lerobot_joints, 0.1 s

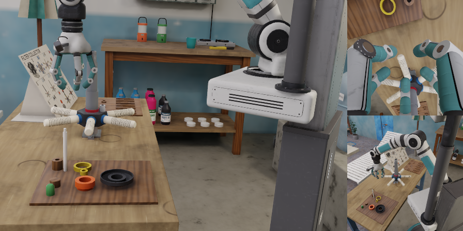R joints -35 32 90 0 58 69, 538 333 232, 0 -1 -100, 83 -55 0, 52, tips 0 -33 146, 32 -11 147, 20 27 147, -19 28 146, -32 -11 147. Torso joints 667. Base. Camera -267 1235 482, 44 -85 -27, -88 -47 6
{"j1.pos": -34.9, "j2.pos": 31.8, "j3.pos": 90.3, "j4.pos": -0.3, "j5.pos": 58.2, "j6.pos": 68.7, "grip.pos": 33, "thumb_x.pos": 0.0, "thumb_y.pos": -33.4, "thumb_z.pos": 146.3, "index_x.pos": 32.1, "index_y.pos": -10.6, "index_z.pos": 146.6, "middle_x.pos": 20.3, "middle_y.pos": 27.5, "middle_z.pos": 146.7, "ring_x.pos": -19.5, "ring_y.pos": 27.8, "ring_z.pos": 146.4, "little_x.pos": -32.3, "little_y.pos": -10.6, "little_z.pos": 146.7, "t1.pos": 667.4, "forward.pos": 0.0, "left.pos": 0.0, "turn_left.pos": 0.0}

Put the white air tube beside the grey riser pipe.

{"j1.pos": -39.6, "j2.pos": 35.4, "j3.pos": 89.9, "j4.pos": -0.2, "j5.pos": 54.4, "j6.pos": 70.4, "grip.pos": 33, "thumb_x.pos": 0.0, "thumb_y.pos": -33.5, "thumb_z.pos": 146.2, "index_x.pos": 31.9, "index_y.pos": -11.3, "index_z.pos": 146.7, "middle_x.pos": 20.5, "middle_y.pos": 28.3, "middle_z.pos": 146.4, "ring_x.pos": -19.6, "ring_y.pos": 28.4, "ring_z.pos": 146.2, "little_x.pos": -32.2, "little_y.pos": -10.6, "little_z.pos": 146.7, "t1.pos": 667.4, "forward.pos": 0.0, "left.pos": -0.1, "turn_left.pos": 0.0}
